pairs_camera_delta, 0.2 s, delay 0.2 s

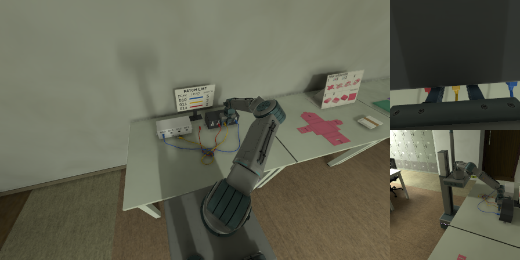R 239 -48 1052, -3 58 81, 97 -19 17, 38. Base. Camera 812, 0 -65 -76

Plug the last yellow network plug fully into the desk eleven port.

position x=-22 y=+0 z=-55 rotation rx=+1.1 ry=-1.7 rz=-3.8 | base forward=+0 left=+0 turn_left=+0.0
